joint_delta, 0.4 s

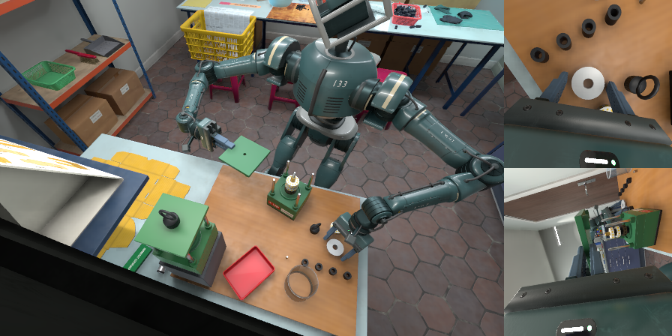R joints 69 57 -74 92 -11 58 -2, 478 -121 248, -4 100 -1, 0 -1 -100, 9. L joints 74 73 -90 113 70 -56 -155, 468 317 34, 37 -13 -92, -34 -94 -1, 72. Torso joints 346. Base. Camera 823 243 816, -46 -37 -81, -61 79 -1

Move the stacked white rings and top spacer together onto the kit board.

R499500501501502500499491 L512505509509512482498500 B500500500
